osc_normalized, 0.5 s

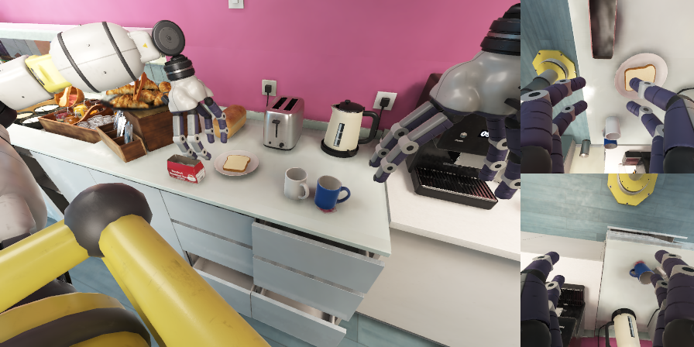R 675 0 1177, 0 0 -100, -46 89 0, 202, tips 29 -117 235, 29 116 235, -29 116 235, -29 -116 235. L 544 640 1066, 8 -20 -98, 94 34 1, 93, tips 29 60 235, 29 -59 235, -29 -60 235, -29 59 235. Camera 137 55 1469, 61 51 -61, 64 -77 0

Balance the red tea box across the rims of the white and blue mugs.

[0.000, -0.001, 0.000, 0.000, 0.000, 0.000, -1.00, 0.000, 0.000, 0.000, 0.000, 0.000, 0.000, 0.000, 0.000, 0.000, 0.000, 0.000, 0.000, -0.260, 0.604, -0.156, 0.217, 0.077, -0.018, 0.07, 0.000, 0.000, 0.000, 0.000, 0.000, 0.000, 0.000, 0.000, 0.000, 0.000, 0.000, 0.000]
